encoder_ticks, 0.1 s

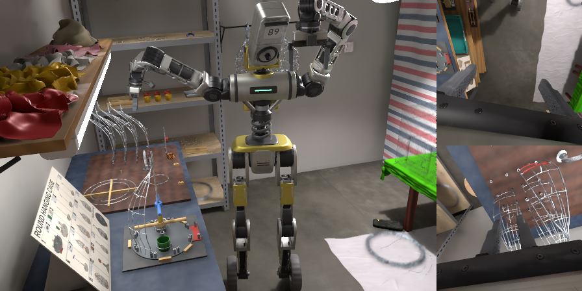R joints 151 50 53 96 -115 -70 -73, -113 -635 267, 2 -16 -99, 99 11 0, 27. L joints 158 20 -127 75 -30 105 -139, 379 136 531, 0 0 -100, 0 100 0, 110. Torso joints 483. Base. Camera 1692 -132 791, -92 -5 -38, -3 100 -6
3771,2621,2646,3136,743,1257,1223,27,3851,2272,601,2896,1708,3244,466,110,483,0,0,2048

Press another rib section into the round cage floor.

3773,2693,2635,3064,786,1231,1167,27,3851,2272,601,2895,1708,3244,465,110,483,0,0,2048
